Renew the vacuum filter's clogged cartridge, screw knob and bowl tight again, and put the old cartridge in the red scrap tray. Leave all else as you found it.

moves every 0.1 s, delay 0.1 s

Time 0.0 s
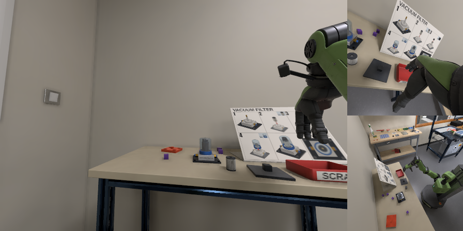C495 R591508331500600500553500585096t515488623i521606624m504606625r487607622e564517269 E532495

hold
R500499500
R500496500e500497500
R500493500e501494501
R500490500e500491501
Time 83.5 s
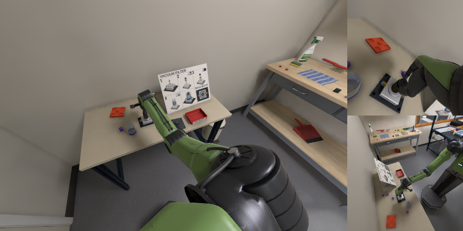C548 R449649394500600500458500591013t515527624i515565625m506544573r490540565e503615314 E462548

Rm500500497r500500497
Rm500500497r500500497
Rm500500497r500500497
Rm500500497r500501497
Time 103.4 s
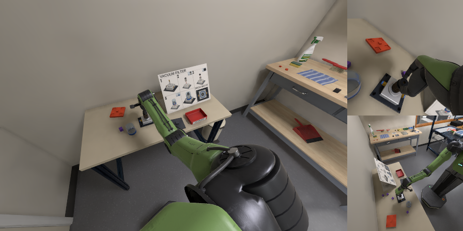C548 R449649394500600500458500591010t511529624i517564625m507544571r490541562e503615314 E462548

Rt500521495i504480493
Rt501522495
Rt502522495i501480493
Rt504522496i498480493
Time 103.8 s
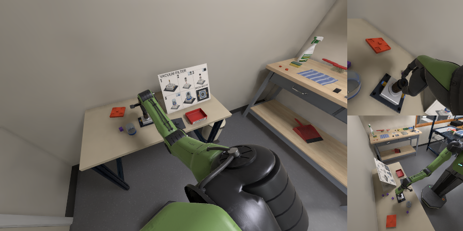C548 R449649394500600500458500591007t505531624i524562625m507544571r490541562e503615314 E462548

hold
Rt497501500i504499500
Rt495498500i505501500
Rt496497500i505502500
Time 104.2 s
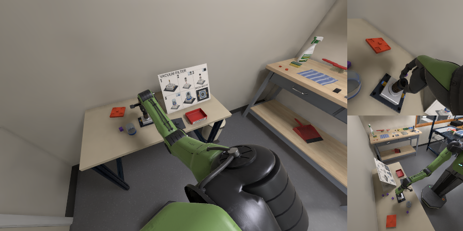C548 R449649394500600500458500591003t500534624i529559625m507544571r490541562e503615314 E462548

Rt500495500i499505500
Rt508493500i492508500
Rt514492500i487508500
Rt514494500i487505500
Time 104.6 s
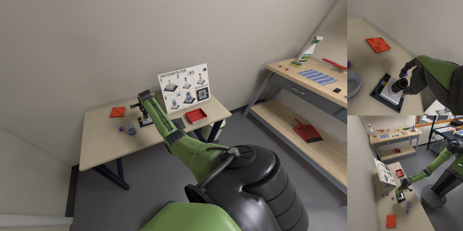C548 R449649394500600500458500591012t503528624i526566625m507544571r490541562e503615314 E462548

Rt509501499i492498499
Rt505512497i498488497
Rt503520495i501480495
Rt498519495i502481494
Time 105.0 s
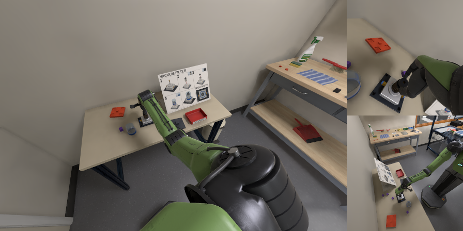C548 R449649394500600500458500591012t514528623i516565624m507544571r490541562e503615314 E462548

Ri503481494
Rt498519495
Rt499520495i504481494
Rt500521495
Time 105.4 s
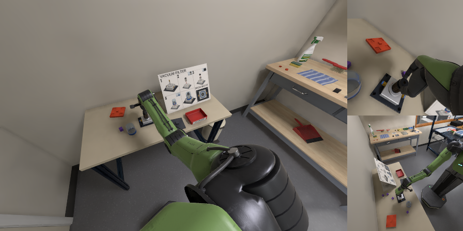C548 R449649394500600500458500591010t511529624i517564625m507544571r490541562e503615314 E462548

Rt500522495i503480493
Rt501522495i502480493
Rt503523495i501480493
Ri499480493
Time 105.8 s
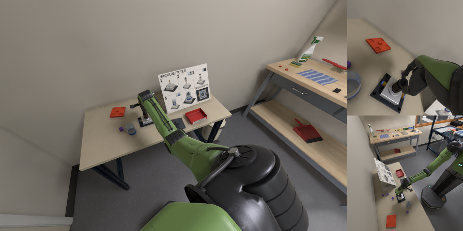C548 R449649394500600500458500591006t504531624i524562625m507544571r490541562e503615314 E462548

Rt496503500i504497500
Rt495500500i504500500
Rt495498500i503502500
Rt499496500i501504500
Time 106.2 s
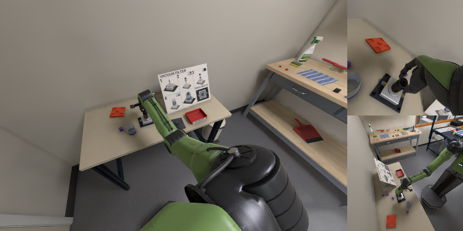C548 R449649394500600500458500591003t498534624i531559625m507544571r490541562e503615314 E462548

Rt505493500i495507500
Rt512491500i489508500
Rt515493500i486506500
Rt511498500i489501500
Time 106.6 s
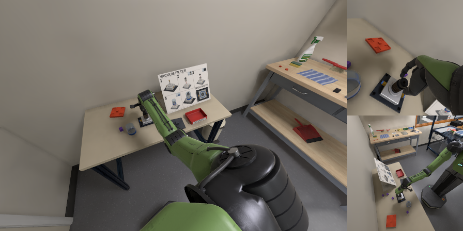C548 R449649394500600500458500591015t506526624i523568625m507544571r490541562e503615314 E462548

Rt506508498i495492498
Rt503517496i500483496
Rt503520495i503480495
Rt498519495i503481494
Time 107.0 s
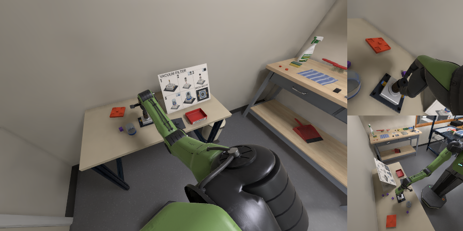C548 R449649394500600500458500591011t514528623i515565624m507544571r490541562e503615314 E462548

Rt498519495i504481494
Rt498520494i504481493
Ri504480493
Rt500521495
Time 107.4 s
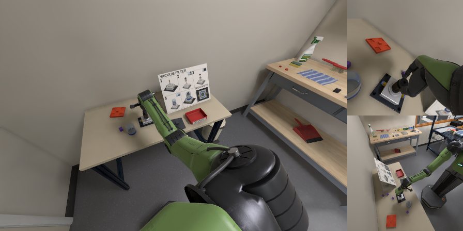C548 R449649394500600500458500591010t509529623i519564625m507544571r490541562e503615314 E462548

Rt502522495i501480493
Rt503523496i500480493
Ri498480493
Rt506522496i495480493
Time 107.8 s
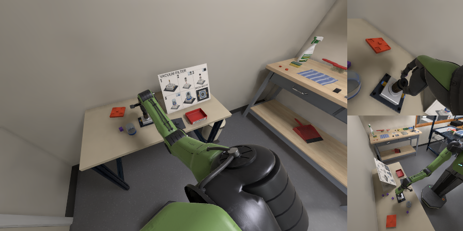C548 R449649394500600500458500591005t503533624i527560625m507544571r490541562e503615314 E462548

Rt507513499i496487496
Rt501504500i501495498
Rt496498500i505501500
Rt497497500i503503500
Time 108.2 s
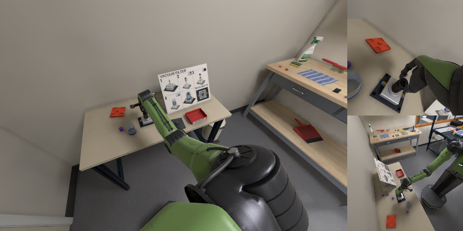C548 R449649394500600500458500591003t500533624i530559625m507544571r490541562e503615314 E462548

Rt502493500i497507500
Rt510492500i490509500
Rt514492500i486507500
Rt499500500i501499500
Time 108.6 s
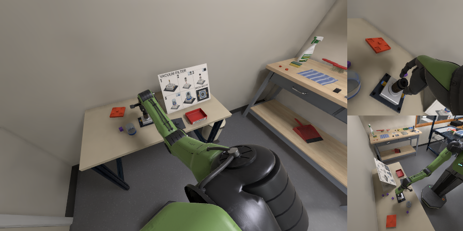C548 R449649394500600500458500591014t505526625i524567625m507544571r490541562e503615314 E462548

Rt501500500i499500500m500500501r500500501
Rt506499499i495502500m499500503r500499503
Rr500499503
Rt506508500i494499500
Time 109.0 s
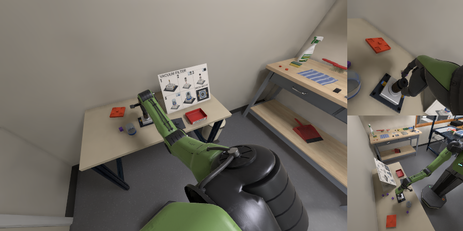C548 R449649394500600500458500591017t511525624i519569625m506543573r490541564e503615314 E462548

R500500500t502505500i498497500r500500501
Rt501501500i499496500
Rt501498500i500495500
Ri500495500
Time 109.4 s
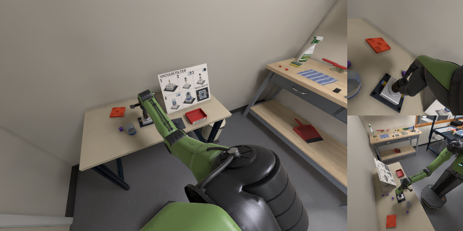C548 R449649394500600500458500591014t514526625i515567626m506543574r490540566e503615314 E462548

Rt501506499i500497499
Rt501512498i501494498m500500498r500500498
Rt501515496i501491497m500500497r500500497
Ri501490497r500500497
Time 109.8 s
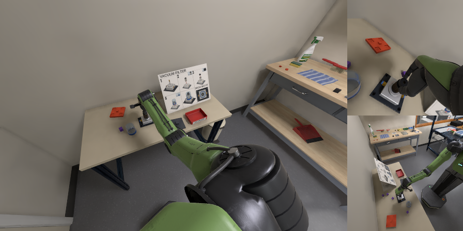C548 R449649394500600500458500591012t515527625i515566625m506544573r490540565e503615314 E462548

Ri501489497m500500497r500500497
Rm500500497r500500497
Rm500500497
Rm500500497r500501497
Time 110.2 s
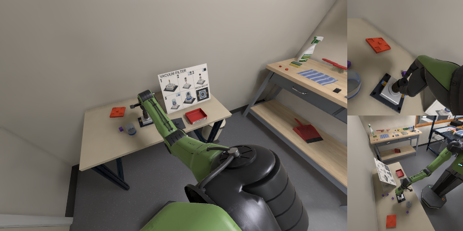C548 R449649394500600500458500591012t514528624i515565625m506544569r490540561e503615314 E462548

hold
Rm500500497r500501497
hold
Rm500500497r500501498
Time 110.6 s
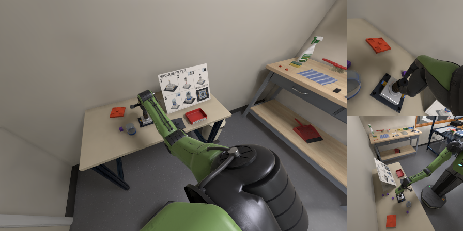C548 R449649394500600500458500591012t514528624i515565625m506544566r490542557e503615314 E462548

hold
hold
Rm500501499r500501499
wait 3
Rt501508498i501492498m500500501r500500501
Rt500497500i500503500m500500502r500499502
Rt500495500i500505500m500500503
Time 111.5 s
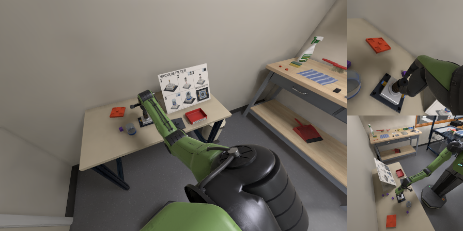C548 R449649394500600500458500591013t514527624i515565625m506545563r490543556e503615314 E462548

Rr500499502
Rt500498500m500500502r500500502
Rm500499502r500500502
Rt500501500i500499500
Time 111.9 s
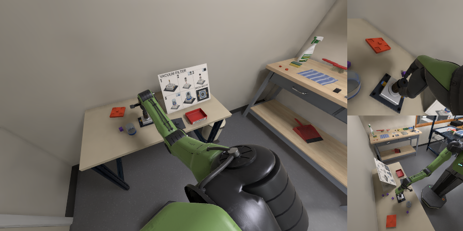C548 R449649394500600500458500591019t514523624i515570625m506544567r490542559e503615314 E462548

Rt500505499i500495499m500500502r500500501
Rt501512498i501489498r500500501
Rt501516497i502485497
Rt498514497i502486497m500500501
Rr500500501
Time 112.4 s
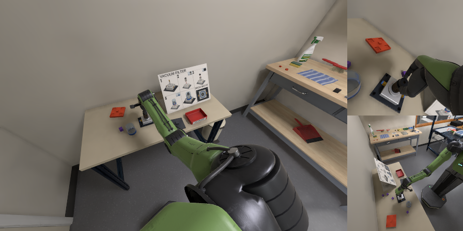C548 R449649394500600500458500591012t514528624i516565625m506544568r490542560e503615314 E462548

Rt498514497i503486497
Rt497515497i504486496
Rt497516497i505486496
Rt497517497i504485496m500500501
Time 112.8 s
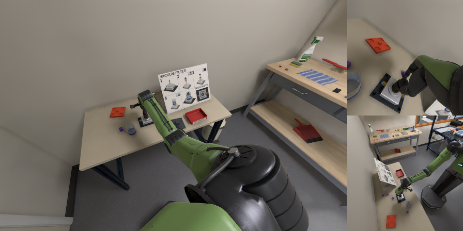C548 R449649394500600500458500591011t510528624i519564625m506544569r490542561e503615314 E462548

Rt499518497i503485496
Rt500518497i501484495
hold
Rt497502500i503498500
